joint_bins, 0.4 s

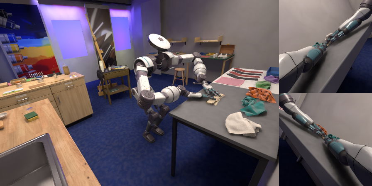R joints 107 41 -100 131 1 -62 84, 630 61 745, 37 23 -90, 78 45 44, 35, tips 72 128 92, 38 178 119, 6 190 125. L joints 123 80 -117 131 -1 -24 81, 633 240 746, 37 -22 -90, -78 45 -43, 35, tips 73 -128 92, 38 -178 119, 6 -190 125. Torso joints 285. Base. Camera 1107 -1068 1407, -72 57 -41, 65 76 -8

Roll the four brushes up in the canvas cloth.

133 129 132 132 137 125 125 73 128 128 128 128 127 128 128 128 128 138 131 127 132 148 127 112 72 128 128 128 128 128 129 128 128 128 128 128 128 128
